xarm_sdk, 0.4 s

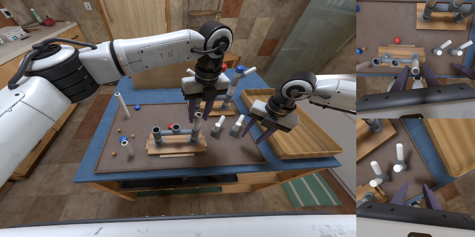R 403 -324 103, 0 0 -100, -62 -79 0, 49. L 439 -89 198, -1 0 -100, 19 -98 0, 45. Base. Head -2 50. Camera 147 -2 544, 64 -2 -77, -3 -100 0
right.set_servo_cartesian([402.6, -324.1, 103.2, -180.0, -0.1, -38.2])
right.set_gripper_position(328)
left.set_servo_cartesian([439.2, -89.3, 197.8, -179.9, 0.3, 11.0])
left.set_gripper_position(301)
base.move(0.0, 0.0, 0.0)
head.move(-1.9, 49.9)

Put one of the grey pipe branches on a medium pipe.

right.set_servo_cartesian([411.2, -311.3, 114.8, -180.0, -0.1, -38.2])
left.set_servo_cartesian([449.5, -68.4, 243.5, -180.0, 0.3, 10.7])
left.set_gripper_position(327)
